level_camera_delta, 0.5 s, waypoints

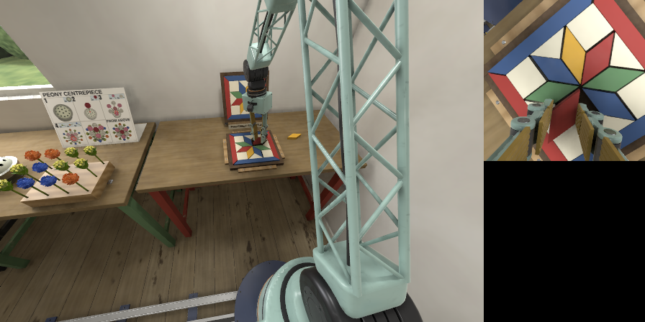R 97 579 698, 12 99 -10, -79 15 60, 37. Base. Camera 652, 0 75 67, 100 0 0

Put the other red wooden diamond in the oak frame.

R500518500501500500491 B500500500
